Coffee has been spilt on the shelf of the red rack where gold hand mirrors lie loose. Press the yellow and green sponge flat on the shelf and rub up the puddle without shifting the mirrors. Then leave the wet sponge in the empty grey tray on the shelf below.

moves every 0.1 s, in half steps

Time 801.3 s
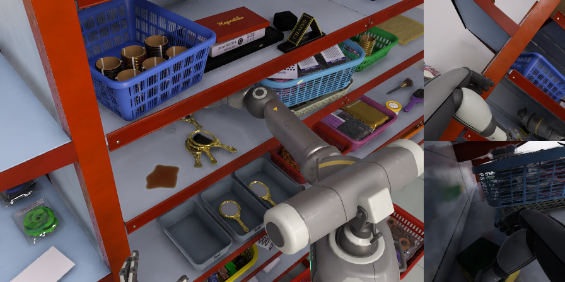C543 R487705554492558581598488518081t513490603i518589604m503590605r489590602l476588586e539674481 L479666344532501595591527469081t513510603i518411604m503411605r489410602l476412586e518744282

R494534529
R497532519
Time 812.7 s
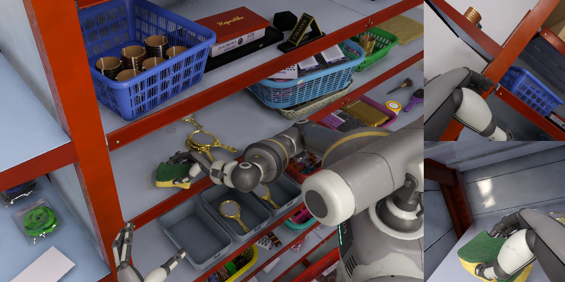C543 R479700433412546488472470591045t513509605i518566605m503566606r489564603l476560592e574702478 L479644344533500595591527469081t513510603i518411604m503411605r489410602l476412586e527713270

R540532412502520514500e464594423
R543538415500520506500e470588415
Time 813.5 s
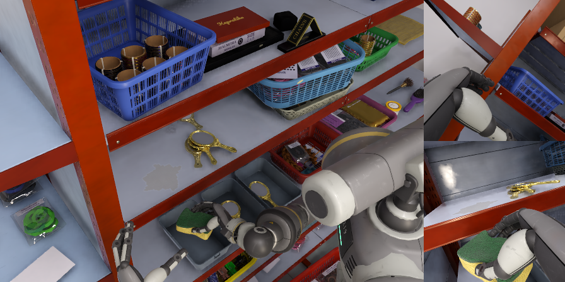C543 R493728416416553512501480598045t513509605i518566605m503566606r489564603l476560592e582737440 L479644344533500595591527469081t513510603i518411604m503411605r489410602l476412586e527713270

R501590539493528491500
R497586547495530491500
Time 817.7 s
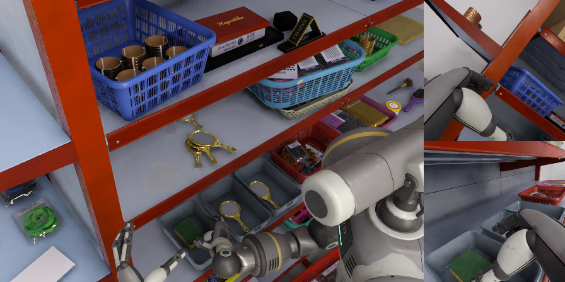C543 R499761432442565549552483584075t513494604i517581607m503584605r489585602l477585588e585743418 L479644344533500595591527469081t513510603i518411604m503411605r489410602l476412586e527713270

R500500500
hold
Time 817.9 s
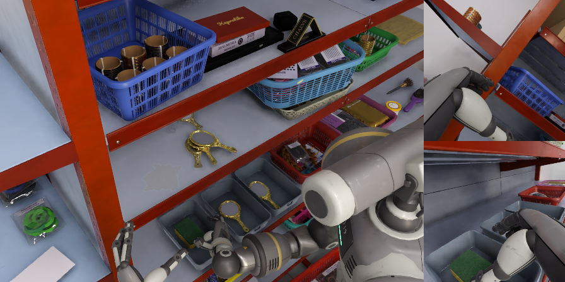C543 R499761432442565549552483584075t513494604i517581607m503584605r489585602l477585588e585743418 L479644344533500595591527469081t513510603i518411604m503411605r489410602l476412586e527713270

hold
hold
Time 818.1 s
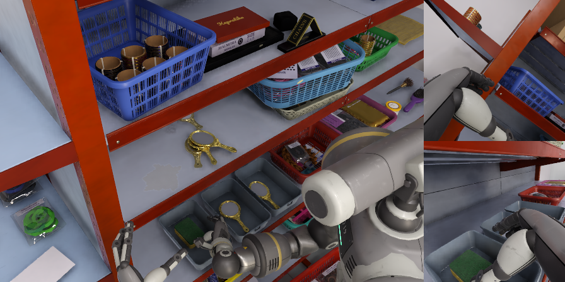C543 R499761432442565549552483584075t513494604i517581607m503584605r489585602l477585588e585743418 L479644344533500595591527469081t513510603i518411604m503411605r489410602l476412586e527713270

hold
hold
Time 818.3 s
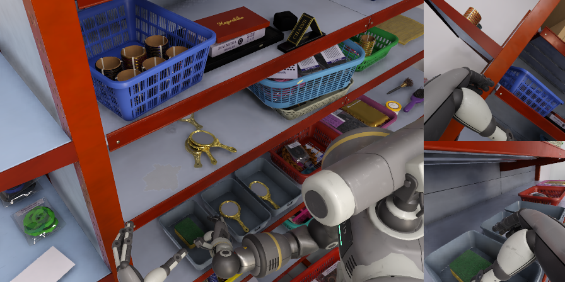C543 R499761432442565549552483584075t513494604i517581607m503584605r489585602l477585588e585743418 L479644344533500595591527469081t513510603i518411604m503411605r489410602l476412586e527713270

hold
hold
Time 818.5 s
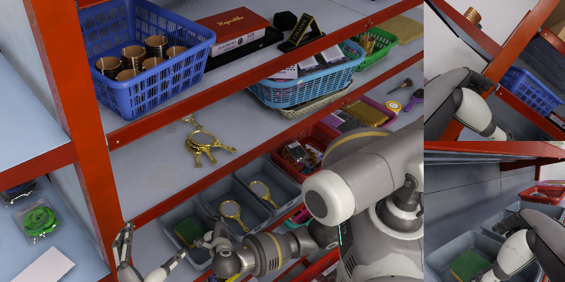C543 R499761432442565549552483584075t513494604i517581607m503584605r489585602l477585588e585743418 L479644344533500595591527469081t513510603i518411604m503411605r489410602l476412586e527713270

hold
hold
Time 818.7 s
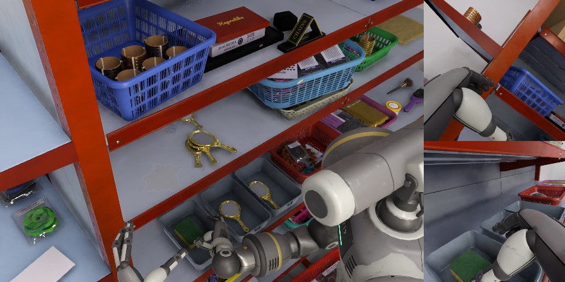C543 R499761432442565549552483584075t513494604i517581607m503584605r489585602l477585588e585743418 L479644344533500595591527469081t513510603i518411604m503411605r489410602l476412586e527713270

hold
hold
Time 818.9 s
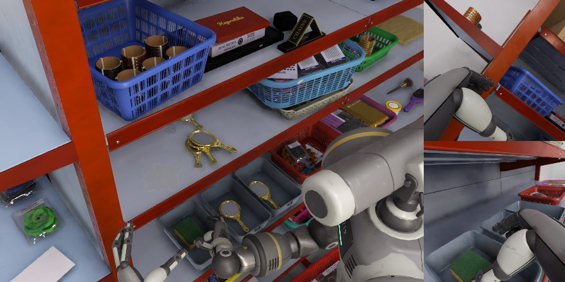C543 R499761432442565549552483584075t513494604i517581607m503584605r489585602l477585588e585743418 L479644344533500595591527469081t513510603i518411604m503411605r489410602l476412586e527713270

done
